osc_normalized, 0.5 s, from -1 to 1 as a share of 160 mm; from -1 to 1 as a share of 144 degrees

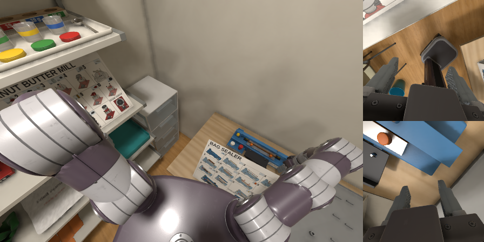R 395 -543 85, 1 0 -100, 27 -96 0, 55. L 172 410 391, 0 1 -100, 48 -88 -1, 94. Base. Camera 14 15 906, 59 14 -80, 22 -97 0

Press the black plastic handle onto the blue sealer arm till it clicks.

[-0.007, 0.019, 0.015, -0.002, -0.001, 0.000, -0.18, -0.009, 0.025, -0.008, -0.001, 0.000, 0.000, -1.00, 0.059, -0.184, 0.000]
